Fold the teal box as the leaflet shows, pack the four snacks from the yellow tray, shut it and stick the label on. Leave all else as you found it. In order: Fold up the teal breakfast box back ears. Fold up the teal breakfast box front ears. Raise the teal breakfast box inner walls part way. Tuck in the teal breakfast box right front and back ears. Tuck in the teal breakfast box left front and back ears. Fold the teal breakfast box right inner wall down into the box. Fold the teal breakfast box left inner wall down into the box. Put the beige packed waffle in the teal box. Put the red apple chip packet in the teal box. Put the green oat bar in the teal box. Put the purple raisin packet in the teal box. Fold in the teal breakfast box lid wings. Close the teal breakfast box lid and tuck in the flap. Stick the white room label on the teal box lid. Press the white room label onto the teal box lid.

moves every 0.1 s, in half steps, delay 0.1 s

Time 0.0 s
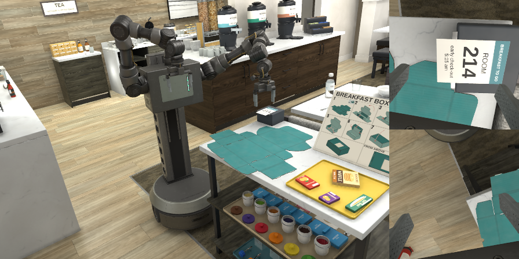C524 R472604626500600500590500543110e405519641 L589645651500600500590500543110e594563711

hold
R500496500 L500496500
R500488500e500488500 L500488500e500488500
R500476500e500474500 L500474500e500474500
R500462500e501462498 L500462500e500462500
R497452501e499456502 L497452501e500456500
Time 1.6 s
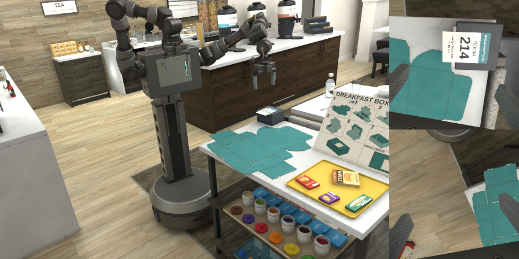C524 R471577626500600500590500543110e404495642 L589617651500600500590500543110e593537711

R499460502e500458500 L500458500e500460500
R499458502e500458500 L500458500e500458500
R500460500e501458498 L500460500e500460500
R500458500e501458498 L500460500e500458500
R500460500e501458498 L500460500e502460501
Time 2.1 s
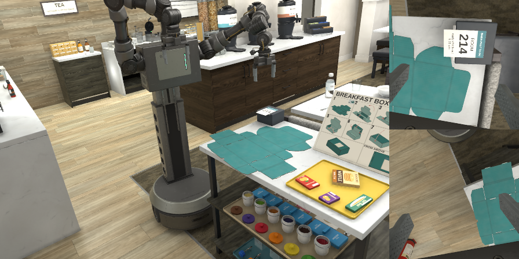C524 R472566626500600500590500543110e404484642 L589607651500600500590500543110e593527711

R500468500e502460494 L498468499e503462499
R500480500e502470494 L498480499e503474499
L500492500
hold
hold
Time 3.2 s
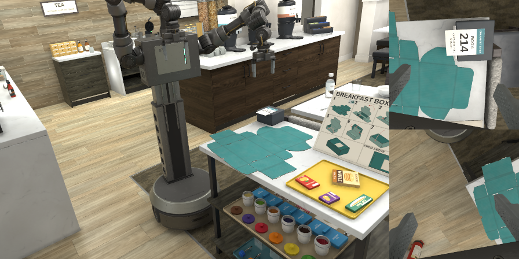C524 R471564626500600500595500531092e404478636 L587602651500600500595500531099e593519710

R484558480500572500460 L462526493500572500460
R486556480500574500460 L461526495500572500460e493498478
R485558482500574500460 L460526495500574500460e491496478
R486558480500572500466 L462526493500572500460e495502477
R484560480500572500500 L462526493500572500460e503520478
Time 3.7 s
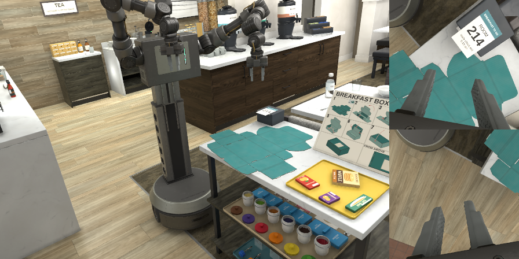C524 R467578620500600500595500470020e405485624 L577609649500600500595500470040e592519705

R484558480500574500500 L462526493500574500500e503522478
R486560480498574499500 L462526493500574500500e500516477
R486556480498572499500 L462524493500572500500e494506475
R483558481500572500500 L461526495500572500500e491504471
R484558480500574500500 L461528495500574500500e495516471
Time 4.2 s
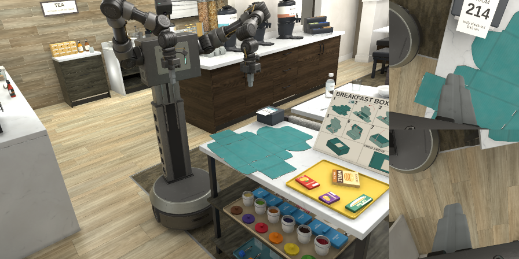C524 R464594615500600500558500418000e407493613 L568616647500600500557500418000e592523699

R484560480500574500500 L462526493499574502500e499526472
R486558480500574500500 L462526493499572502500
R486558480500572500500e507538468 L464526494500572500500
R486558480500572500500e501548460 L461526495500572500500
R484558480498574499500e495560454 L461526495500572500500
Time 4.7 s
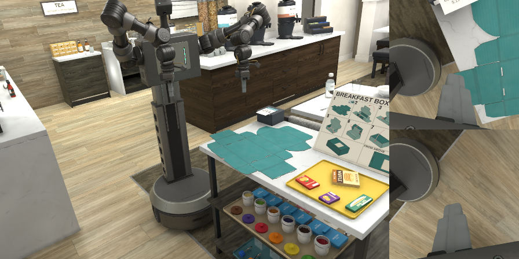C524 R460609610500600500496500400000e408503604 L558623645500600500495500400000e590527691

R484560480498574499500 L460526493500574500500
R484558480500572500500 L462526493500572500500
R486558480500574500500e492560463 L461526495500572500500
R488558481500574500500e488570462 L461526495500574500500
R485556482500570500500 L462524493500572500500
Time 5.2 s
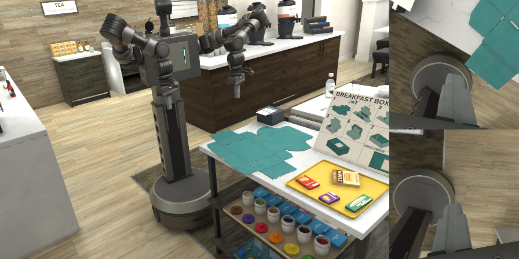C524 R456624605500600500435500424000e407518593 L548630644500600500436500423000e586530681

R486544485498556499500 L470520494500556500500
R491530489498538499500 L480512497499536502500
R499514497500518500500 L492506499499518502500
R501504503500506500500 L499502502
hold
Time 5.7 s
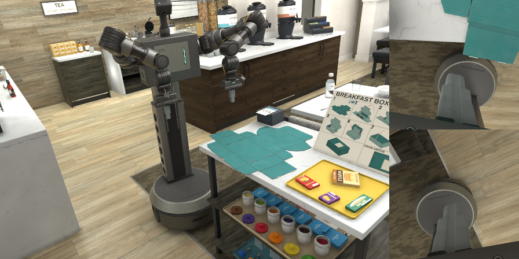C524 R453635601500600500409500457000e405529588 L541634643500600500410500457000e582533675

hold
hold
B500500496
R500498500 B500500488
B500500477
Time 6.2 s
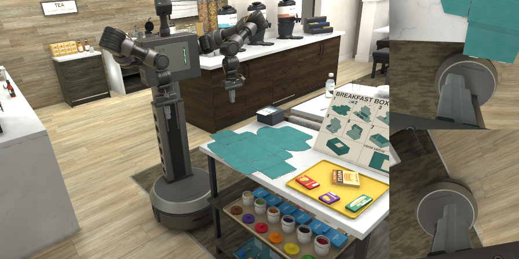C524 R453635601500600500409500458000e405529588 L541634642500600500409500457000e582533675

B501500468
B501500459
R496502499 L495500496 B501500452
B500500444
R497500501 B501500438
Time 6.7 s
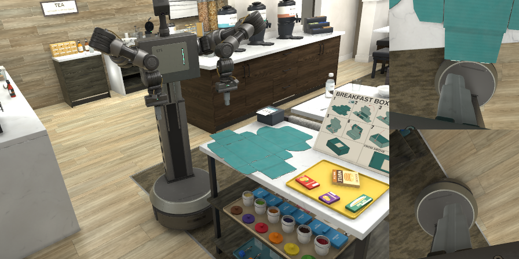C524 R439635601500600500405500469000e389529594 L531635631500600500405500469000e576533658

R497498501 L499498502500502500500 B501500431
B501500426
B501500422
B501500417
B501500415
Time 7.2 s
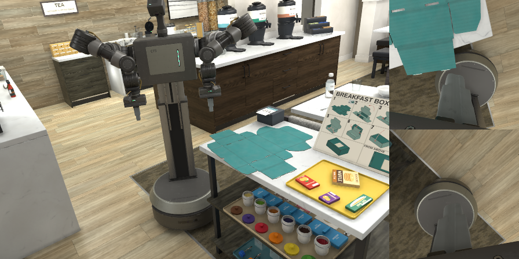C524 R409635606500600500400500494000e359529612 L507634612500600500400500494000e557533628

R499500502 B501500414
B501500415
B501500414
B501500416
B501500419
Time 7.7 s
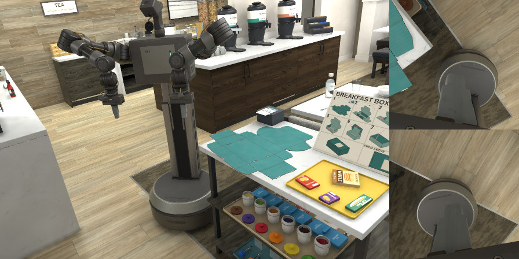C524 R376635622500600500403500525000e331529643 L471634598500600501403500525000e523533598

B501500422
B501500428
B501500433
B501500439
B501500446
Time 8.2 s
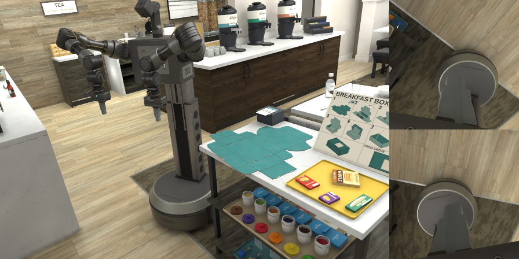C524 R353635644500600500413500550000e314529676 L438634596500600501413500550000e488533581

B501500455
B501500462
R503498499 B500500471
L503500499 B500500481
B500500491
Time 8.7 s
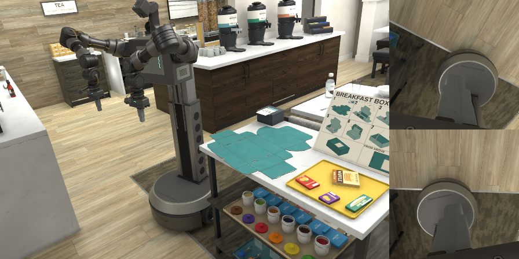C524 R342635660500600500422500563000e309529697 L418634598500600500422500563000e466533576

R503500497 L504500499 B502500498
L503500499500498500500 B506500504
B512500508
L499502497500500500500 B519500513
L497502497 B525500517
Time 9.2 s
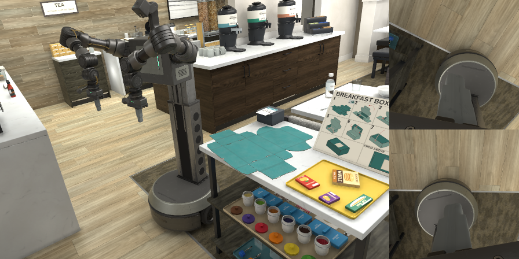C524 R341634659500600500423500563000e308529696 L417634597500600500422500563000e463533574

B531501521
B536501524
L503500499 B542501527
B547501529
B552502533
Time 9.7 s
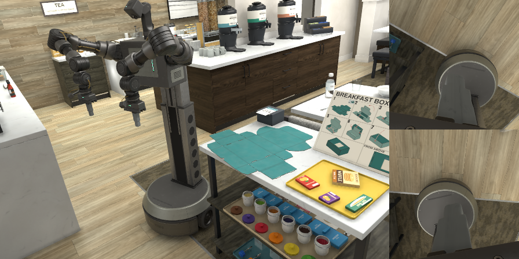C524 R336634637500600500418500557000e300529672 L416634582500600500418500557000e464533562

B557502537
B561502539
R501500496 B565502541
B568503544
B571503547
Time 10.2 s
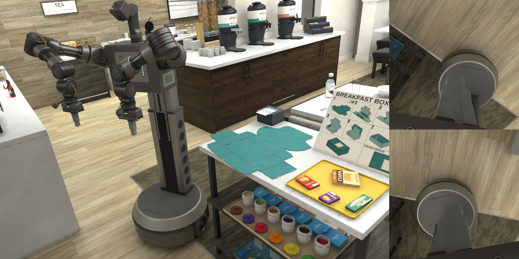C524 R330635599500600500411500546000e290529629 L417634555500600500411500546000e468533542

B572503547
B575503547
B576504549
B577504550
B577504549
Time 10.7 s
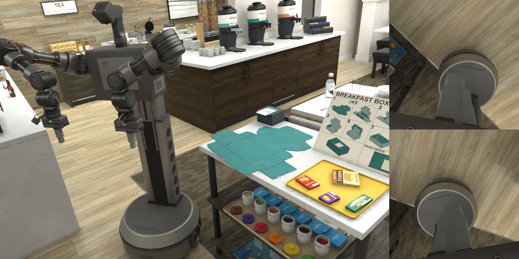C524 R330634549500600500404500530000e286529572 L423634521500600500404500529000e476533517

B576503547
B576504548
B575504548
L502500501 B573504547
B571503544
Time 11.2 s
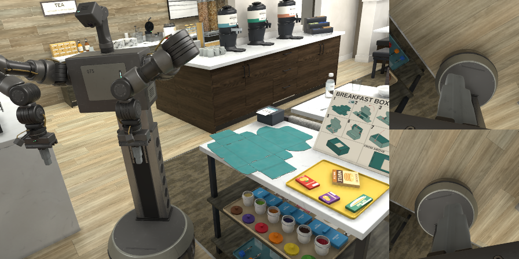C524 R340635498500600500401500512000e292529513 L437634487500600500401500512000e489533493

B568503543
B564503540
B561503539
B557502536
B552502533
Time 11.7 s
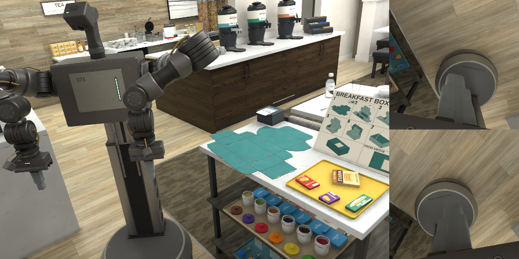C524 R356635456500600500400500496000e306529463 L453634460500600500400500496000e504533474

B547502530
B543502527
B537501522
B532501518
L497498501 B525501515
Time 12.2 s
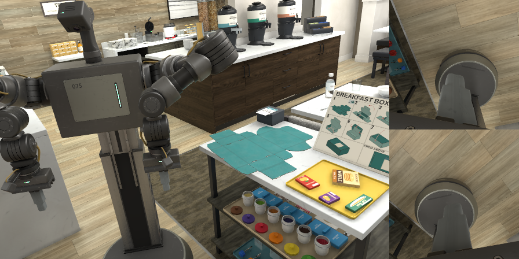C524 R371635428500600500401500485000e320529430 L467635443500600500401500485000e516533463

R497498503 B519501511
B513501507
hold
B502501504
B501501508
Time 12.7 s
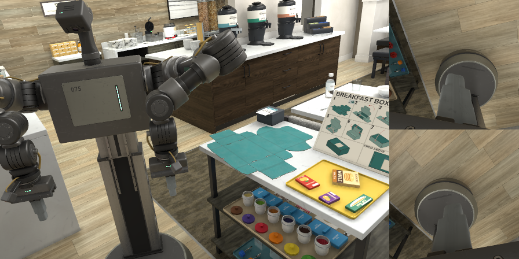C524 R376635418500600500402500482000e326529418 L472634436500600500402500482000e520533458

B503501515
B504501520
R505502498 L504502499 B506501526
B507501530
B508501536
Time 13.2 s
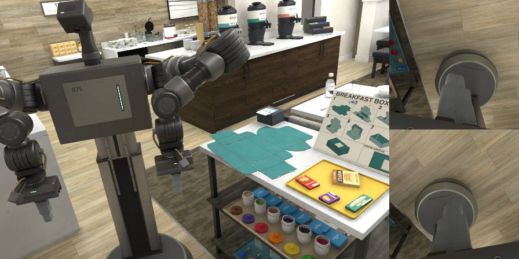C524 R382634416500600500403500477000e332529413 L477634439500600500403500476000e524533463

B509501540
B510501546
B512501551
B513501556
B514501560
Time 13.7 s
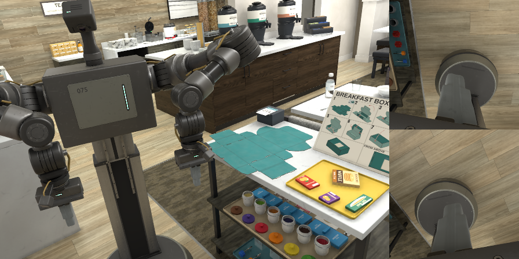C524 R403635410500600500408500461000e354529399 L493634448500600500408500461000e535533479

R502500501 B515501565
L501500503 B516502569
B516502573
B517502576
B518502579
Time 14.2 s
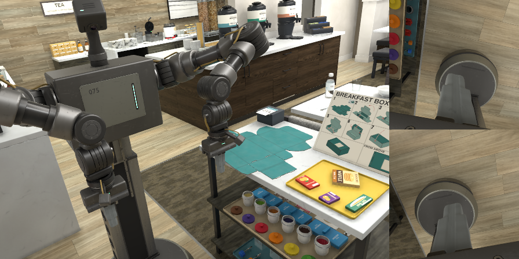C524 R436635407500600500420500440000e391529384 L514634466500600500420500440000e547533506

B519502582
B519502583
B519502583
B519502585
R499498502 B519503586
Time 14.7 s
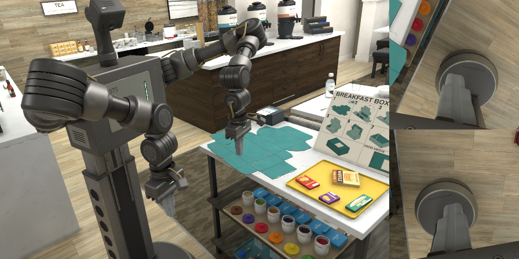C524 R476635414500600500442500419000e440529380 L533634494500600500442500419000e553533543

B519503588
B519503587
L499500502 B519503585
B519503583
B519503583
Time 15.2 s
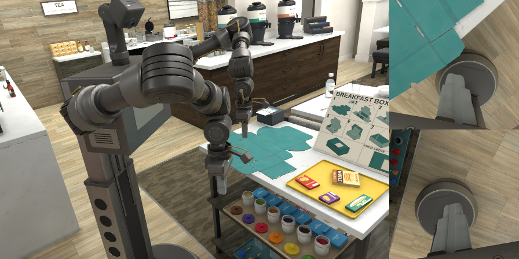C524 R514635436500600500471500404000e492529391 L542635529500600500471500404000e545533582

B519503578
B518503577
B517502575
B516502570
B516502568
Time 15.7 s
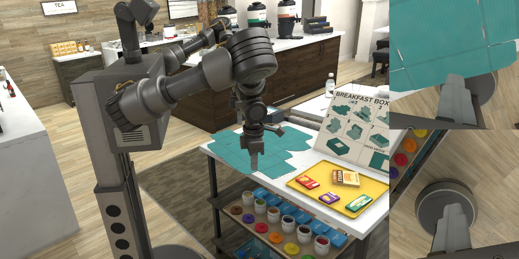C524 R543635466500600500501500400000e535529417 L541635564500600500502500400000e528533615

B515502566
B514502561
B513502558
B512502553
B511502549
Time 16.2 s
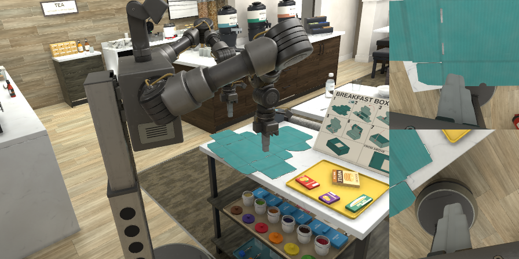C524 R558635496500600500526500403000e562529446 L532634590500600500526500403000e507533636

R499500497 B509502544
L501498498 B508502540
B507502536
B506502530
B504502524
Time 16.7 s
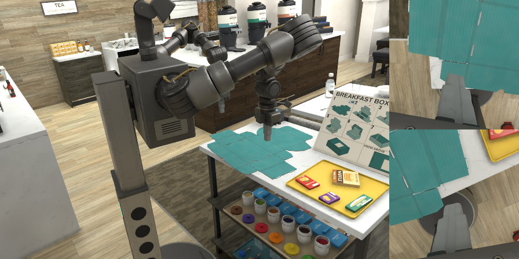C524 R563635517500600500541500409000e576529468 L523634606500600500541500409000e491533647

L501500498 B503502519
B502502514
R499498496 B501502508
L501500498
hold
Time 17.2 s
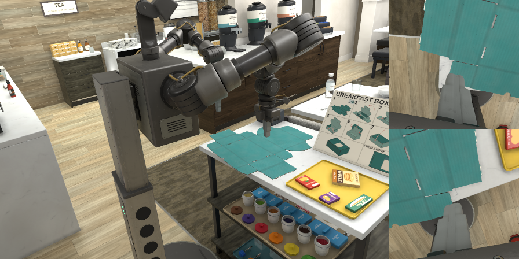C524 R564635524500600500546500411000e580529476 L519634611500600500546500411000e485533650

hold
hold
hold
hold
hold
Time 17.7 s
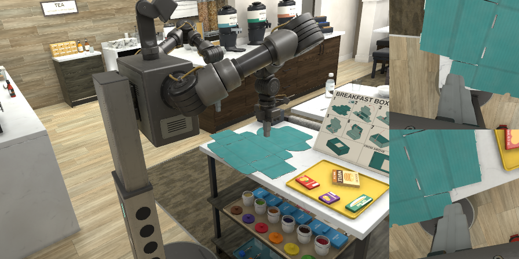C524 R564634524500600500546500411000e580529476 L519634611500600500546500411000e485533650

hold
R518516508 L518516510 B500500500
R536534519 L536534523
R557556530 L555556536
R570566537e518572521 L566566542
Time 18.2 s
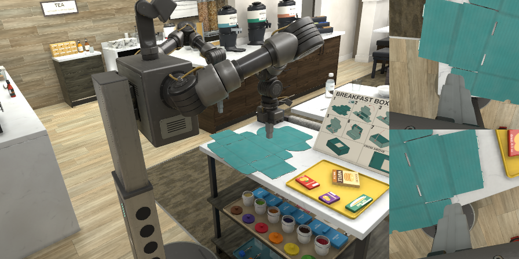C524 R569639527500600500547500412000e581532478 L524639614500600500547500411000e486536650

R575570539e515574524 L571570546
R574568538e508566532 L572568544
R572568537e503564539 L570568543e532568486
R571570539e502578537 L568570542e537574479
R562578534e498586535 L562578540
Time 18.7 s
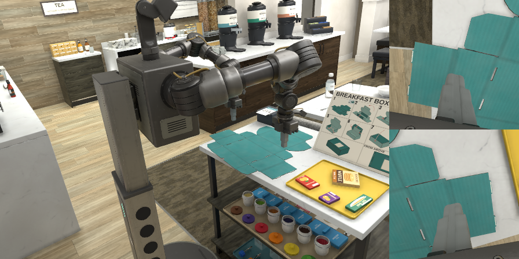C524 R588657536499600500546500411000e583549486 L542657625499600499547500412000e495551647

R552584526501502498500e493578538 L552584533503502499500
R531576515 L530576517
R513558506 L511558504
R501536503 L500536500e501542498
R498520499e499524497 L498522499
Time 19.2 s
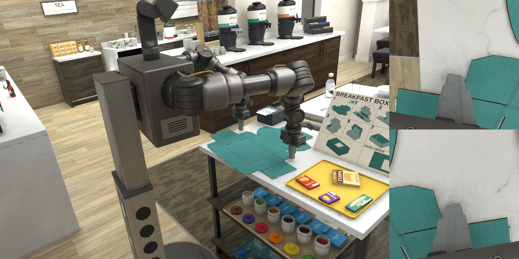C524 R597675541500600500546500411000e582567494 L550675630499600500546501411000e502567641

R498512499e501520496 L499514502
R501510498e501516496 L502510501
R500506500e501510503 L501504498
Re501506498 L501504498
hold
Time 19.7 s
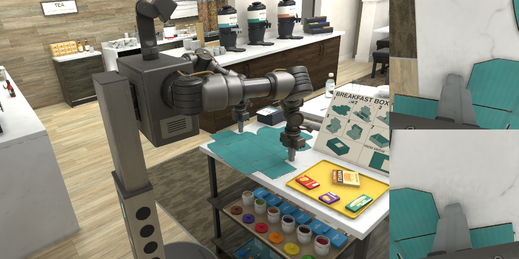C524 R597677541500600500546500411000e582571494 L550677631500600501546501411000e502571641

hold
R497502508 L504502493
R495502515 L509502486
R493502519 L510500482
R495500515 L509500486
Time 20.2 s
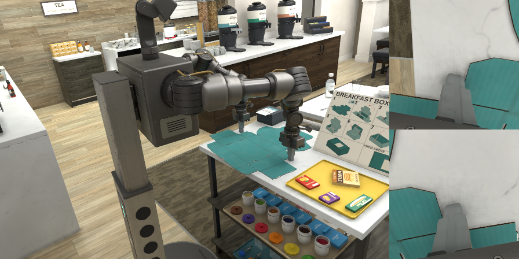C524 R596677542500600500546500411000e582572494 L551677629500600501546501411000e503571640

R496494511 L504494493
R498488506 L503488497
R500494500 L501494503
R501506496 L499506504
R501510498 L500510500
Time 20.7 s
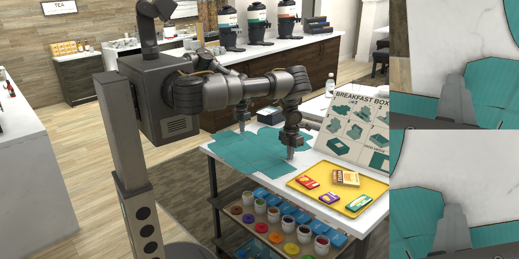C524 R596676543500600500546500411000e581571495 L552676629500600501546501411000e503570639

R498502506502500501500 L504502495498500499500
R497494509509500505500 L504492493491500495500
R497486508518500510500 L504486495481500489500
R495478509532498517500 L503478491466500482500
R492472510543498521500 L505474487457500479500
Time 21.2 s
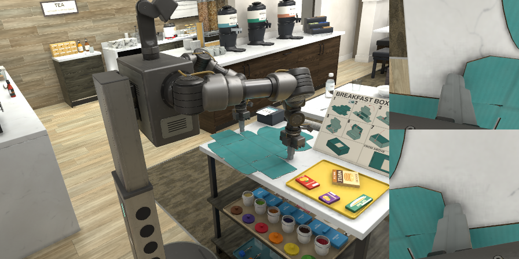C524 R596676544496600508545509411000e583572491 L552676628504600492546491412000e500571643

R490470516547500523500 L508470484453500477500
R488466521545500522500 L512466479457500477500
R485466531528500516500 L517466470472500484500
R480468540 L520468460
R479472543 L523474459
